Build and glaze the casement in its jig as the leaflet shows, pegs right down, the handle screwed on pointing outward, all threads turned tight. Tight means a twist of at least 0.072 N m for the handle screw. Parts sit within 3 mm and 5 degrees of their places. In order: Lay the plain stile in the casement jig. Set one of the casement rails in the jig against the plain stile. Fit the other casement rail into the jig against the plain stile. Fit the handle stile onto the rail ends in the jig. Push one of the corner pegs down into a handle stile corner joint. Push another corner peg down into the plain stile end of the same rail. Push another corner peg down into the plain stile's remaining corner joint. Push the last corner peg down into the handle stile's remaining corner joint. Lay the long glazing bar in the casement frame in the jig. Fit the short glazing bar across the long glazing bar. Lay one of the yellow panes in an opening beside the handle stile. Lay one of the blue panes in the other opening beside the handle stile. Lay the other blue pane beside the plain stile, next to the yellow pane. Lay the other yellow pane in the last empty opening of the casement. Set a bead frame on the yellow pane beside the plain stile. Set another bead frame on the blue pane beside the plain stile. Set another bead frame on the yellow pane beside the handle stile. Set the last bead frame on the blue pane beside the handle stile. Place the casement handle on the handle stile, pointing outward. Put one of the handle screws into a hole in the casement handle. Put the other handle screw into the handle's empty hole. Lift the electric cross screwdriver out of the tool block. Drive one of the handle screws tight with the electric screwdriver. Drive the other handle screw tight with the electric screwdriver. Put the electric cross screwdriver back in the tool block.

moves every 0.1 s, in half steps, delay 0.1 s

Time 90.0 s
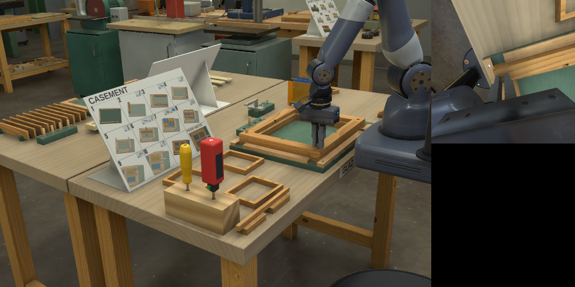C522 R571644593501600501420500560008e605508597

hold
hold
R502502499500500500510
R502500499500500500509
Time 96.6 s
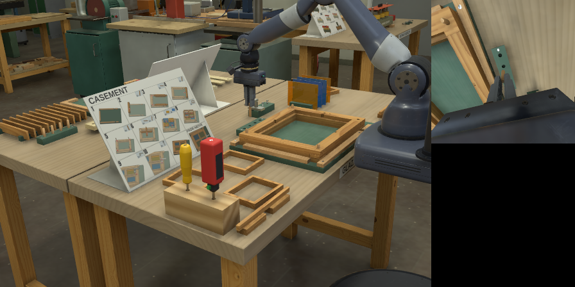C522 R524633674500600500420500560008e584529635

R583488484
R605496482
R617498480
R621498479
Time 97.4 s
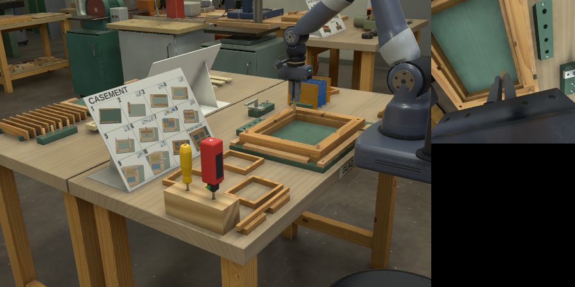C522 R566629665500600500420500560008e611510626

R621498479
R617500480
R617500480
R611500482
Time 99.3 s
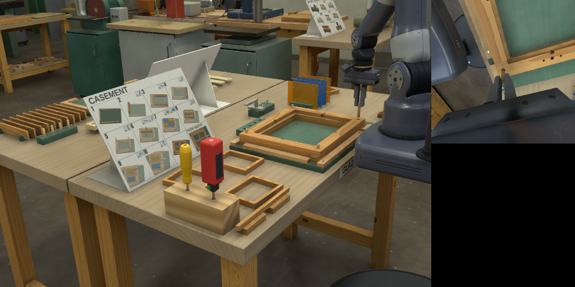C522 R618633656500600500420500560008e634503613

hold
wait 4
R500506500
R500514500502500499500
R502516499
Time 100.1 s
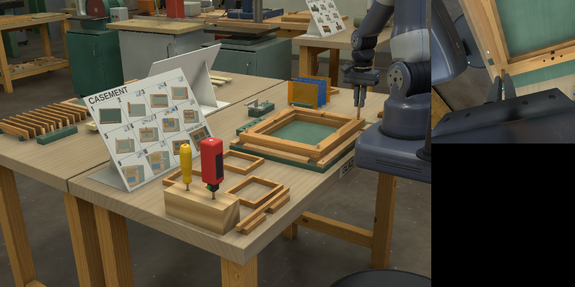C522 R618634656500600500420500560008e634503614

R500512500
hold
hold
hold
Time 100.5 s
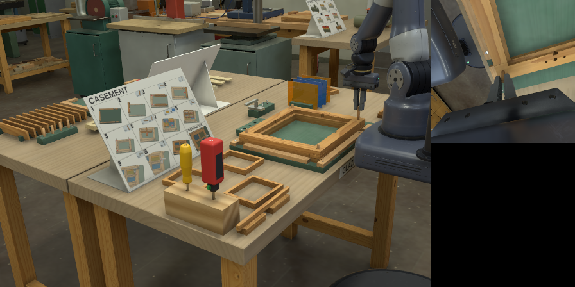C522 R618636656501600500420500560008e633503617

R502512499
R502524501
R501530502
R500528500
R499524498
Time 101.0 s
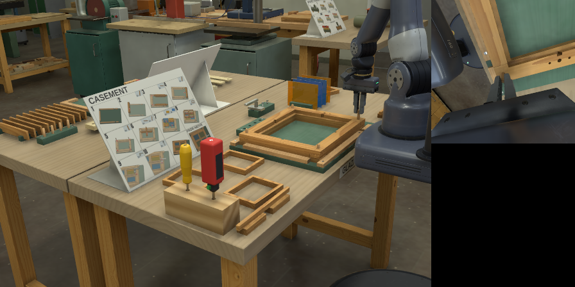C522 R618640656501600500420500560008e631505622

R500518500
R500514500
R500508500
R500504500
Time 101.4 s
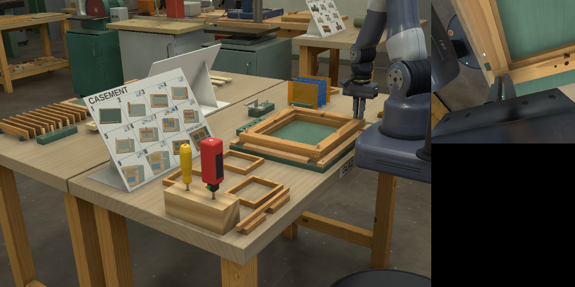C522 R618645656501600500420500560008e629507628

hold
hold
R500502500500500500510
R500500500501500502509
hold
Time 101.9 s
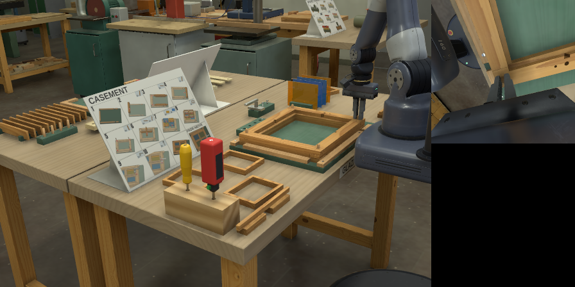C522 R618645656501600501420500560011e629507628

hold
hold
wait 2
R503484503
R509470508500500500534
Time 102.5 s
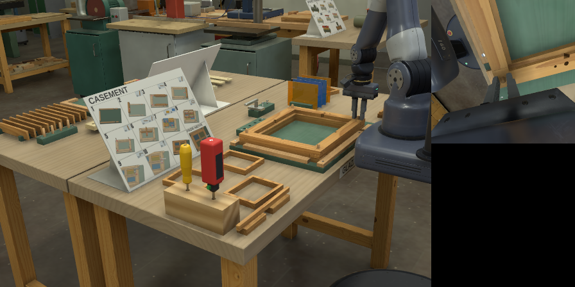C522 R618645656500600501420499560017e629507628

R522476527
R539490549
R559500574
R572500589
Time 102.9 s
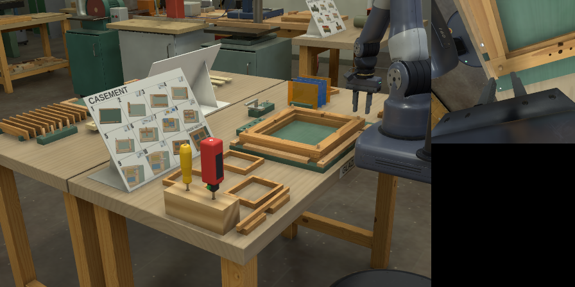C522 R623640662499600501420499560039e633505625

R579500598499500498500
R579502598499500498500
R579502600
R579500600
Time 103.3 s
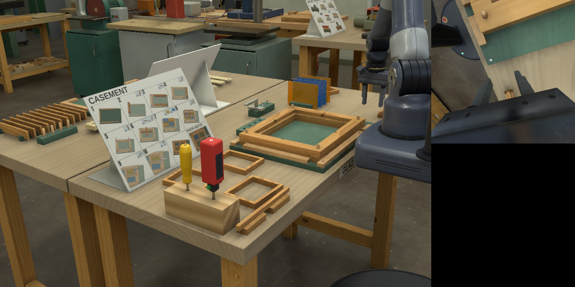C522 R640641682499600500420500561051e640510638

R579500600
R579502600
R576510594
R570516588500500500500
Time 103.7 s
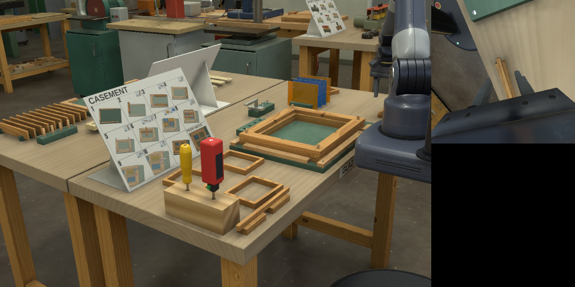C522 R657641704499600500420500561051e648517650

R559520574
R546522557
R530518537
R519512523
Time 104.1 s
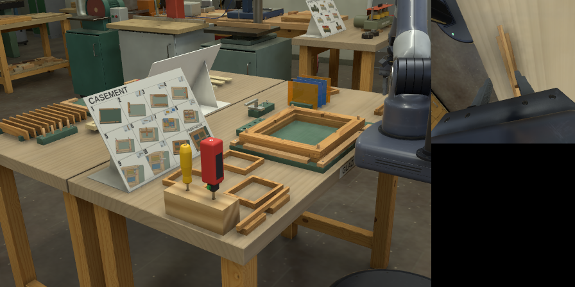C522 R670645720499600499420500561051e655527661

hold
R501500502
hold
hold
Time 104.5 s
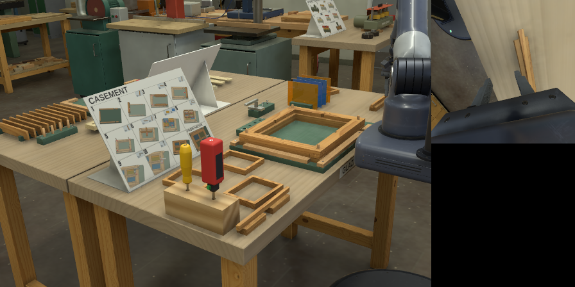C522 R673647723499600499420500561051e657530664

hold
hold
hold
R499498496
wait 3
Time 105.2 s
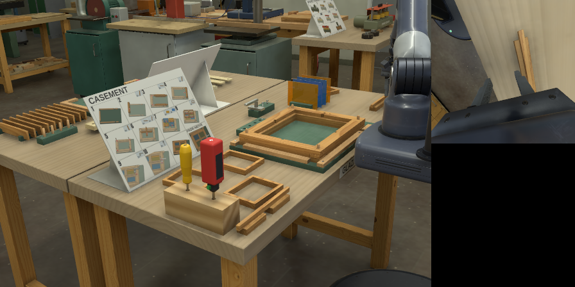C522 R673647723499600500420500561051e657530663

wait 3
R483498520
R468498539499498498500
R461500545
R462498542
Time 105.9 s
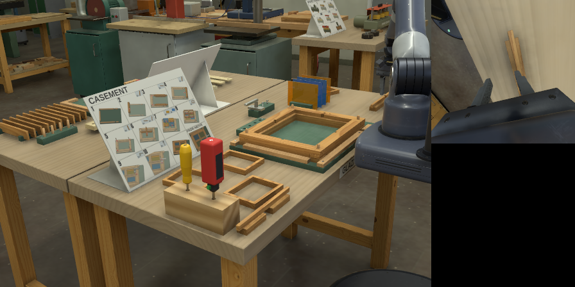C522 R668647728500600499420501560051e655532666

R472498533
R481498522
R490500509
hold
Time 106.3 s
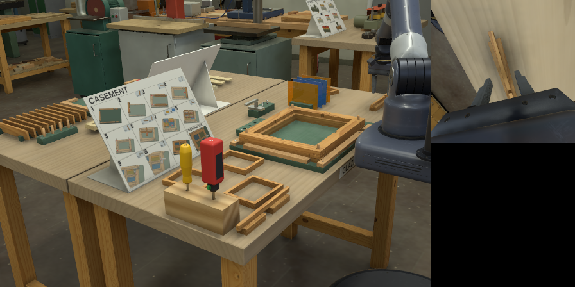C522 R663647735500600499420501560051e652535670

R499498498
hold
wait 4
R513506517
R527512536
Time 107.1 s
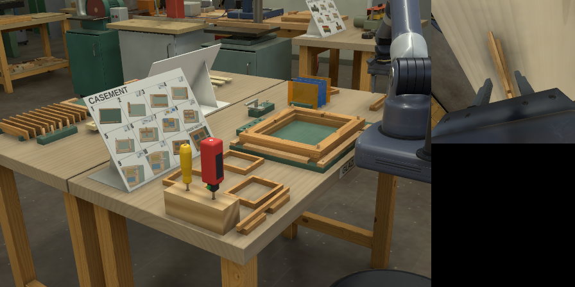C522 R663647735500600499420501560051e651535670

R536518544
R536522544
R524530531
R510538514
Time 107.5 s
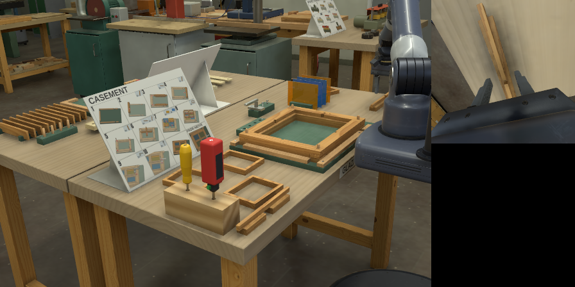C522 R670651744500600499420501560051e655544676

R503536503
R500528500
R499514498
hold
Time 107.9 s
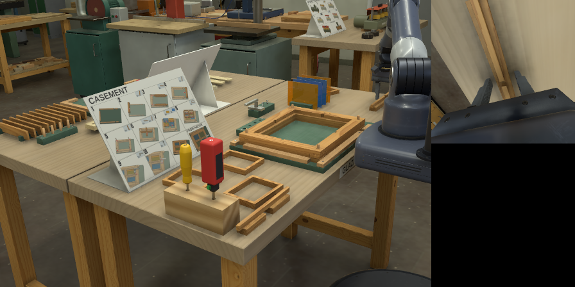C522 R671659746500600499420501560051e656550679

hold
R499498498500500500460
R499498498500500500460
R499498498500500500460
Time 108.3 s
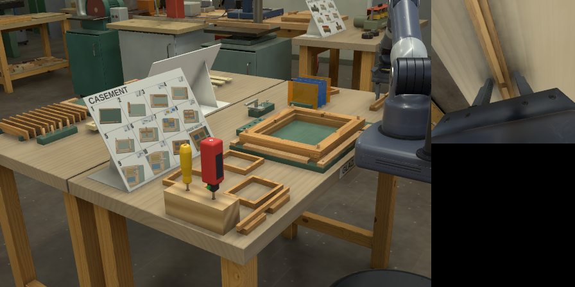C522 R671659746500600499420501560044e656551679

R499498498500500500460
hold
hold
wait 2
R499474498
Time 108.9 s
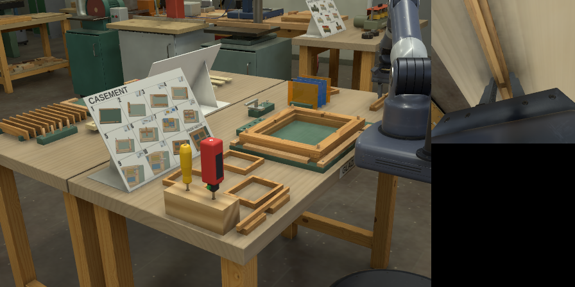C522 R671659746500600499420501560029e656551679

R499446498
R499418496
R496408493
R482422482
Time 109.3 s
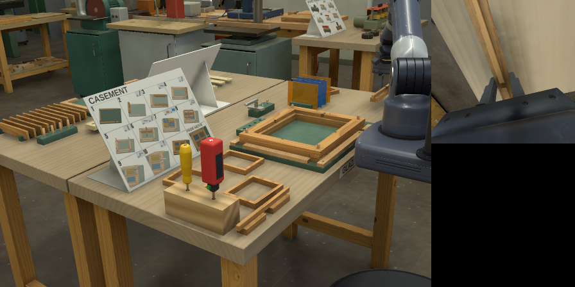C522 R671646746500600499420501560029e656545676

R465450465
R441476442
R424490425
R416498414
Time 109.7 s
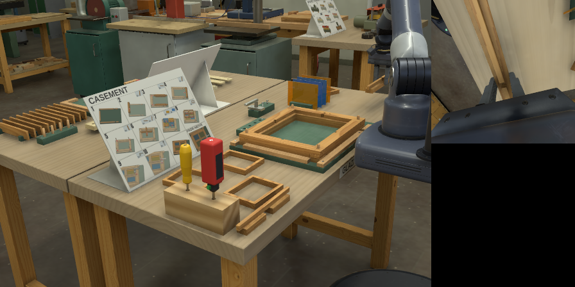C522 R662637737500600499420501560029e651533668

R410498408
R411498410
R411498411
R411498410
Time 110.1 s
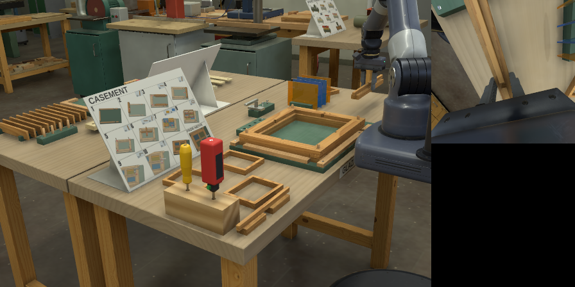C522 R642637718501600499420501560029e642522657

R411498410
R413498411
R411498410
R411498411
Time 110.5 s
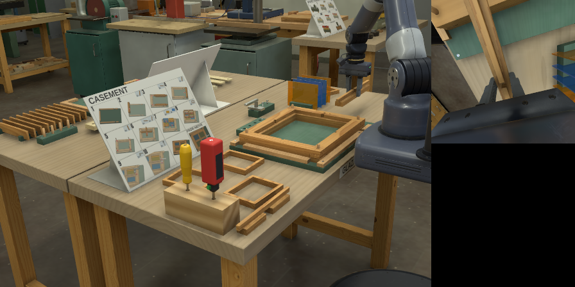C522 R623637698501600500420501560029e633514646

R411498411
R412498413
R409498410
R411498411
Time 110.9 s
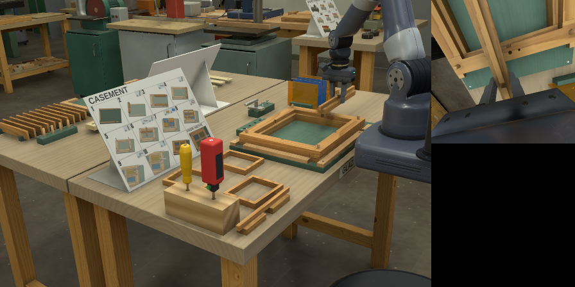C522 R603637679501600500420501560029e625510635

R411498411
R409500412
R412498415
R418500420
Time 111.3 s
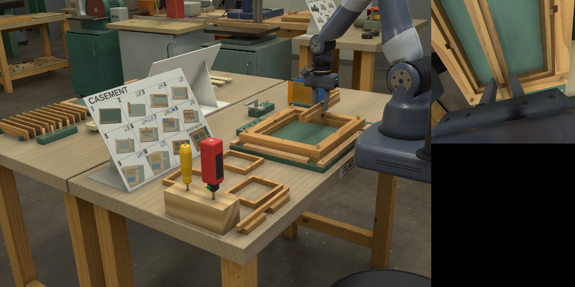C522 R583637660501600500420501560029e617508626

R426506426
R445522449
R466536468
R483538486
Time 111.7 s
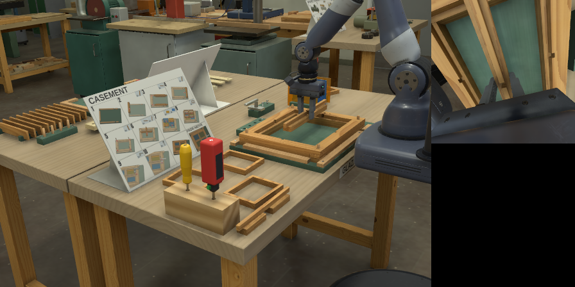C522 R570640646501600500420501560029e609509621

R494528495
R500514500
hold
hold
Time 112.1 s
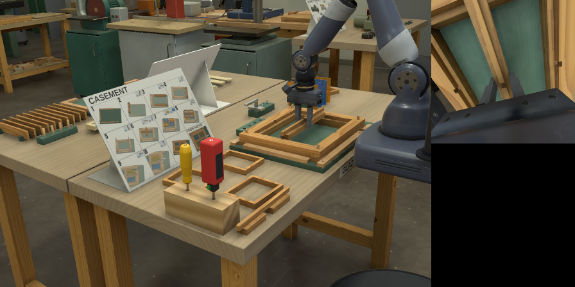C522 R568645645500600499420501560029e603512623

R501498502500502500500
hold
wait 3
R502500501
R504500501
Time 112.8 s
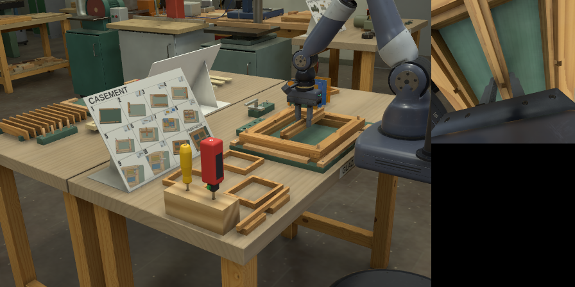C522 R568645645501600499420501561029e603512623

hold
R502498501
hold
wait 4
R502502499499500496500
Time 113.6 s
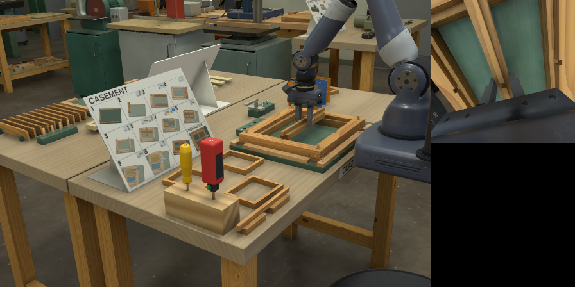C522 R568646645501600499420501561029e603512623

R504504499496500493500
R506506498496500493500
R506506498498500492500
R502504499
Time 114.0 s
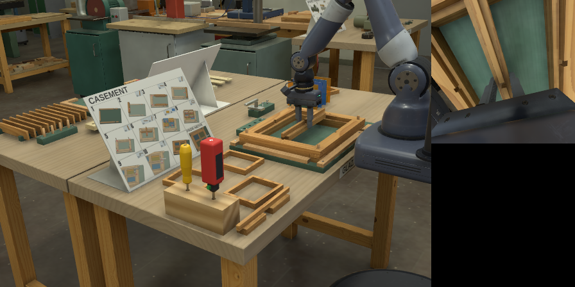C522 R569647645505600497421506560029e601514624

R499502498
R499502498
R499502496
R501506498498498501500
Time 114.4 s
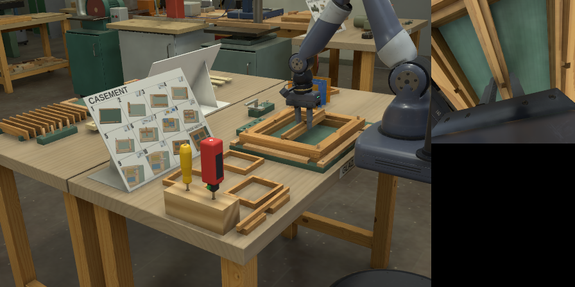C522 R569648644507600497421507560029e600514625

R501508498496500501500
R500506500
R496502501
R497502503501500502500
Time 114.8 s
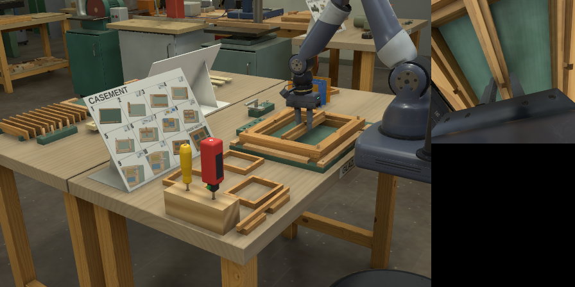C522 R569649644506600495420508560029e599515626

R497502503
R499504502503500503500
R500506500
R502504499501500504500
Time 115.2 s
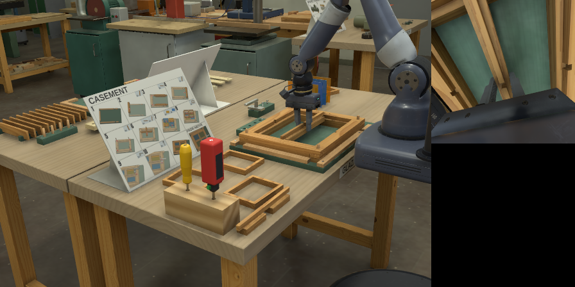C522 R568650645505600497420506560029e598516626

R502500499501500502500
hold
hold
R502506499503500503500
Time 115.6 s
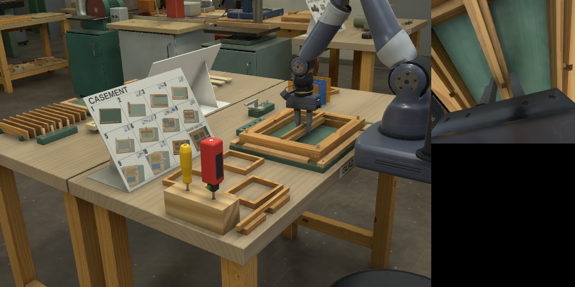C522 R568650645504600497420505560029e598516626

R502512499504500507500
R502510499504500505500
R502506499
R502504499
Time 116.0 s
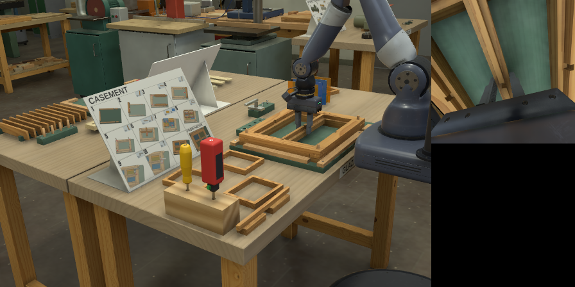C522 R568652645501600500420501560029e598516626

hold
hold
R502502499500500500510
R502500499500500500509
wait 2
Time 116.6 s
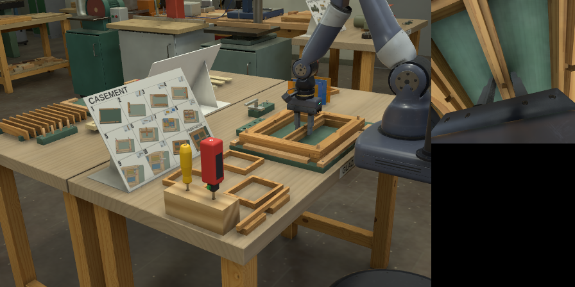C522 R568652645501600500420501560038e597516626

hold
hold
R500474500
R499452498500498500513
R499454488500492500500
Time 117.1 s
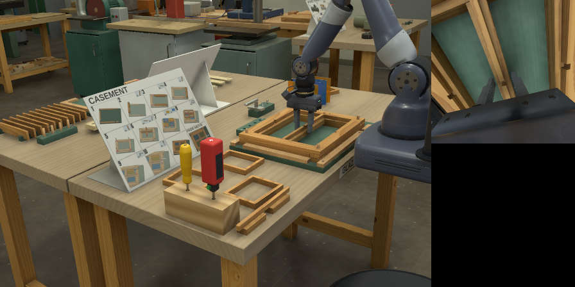C522 R568649645501600500420501560038e599515625

R493464475498482501500
R483466449497464503500
R474464424497446503500
R468466407497436503500
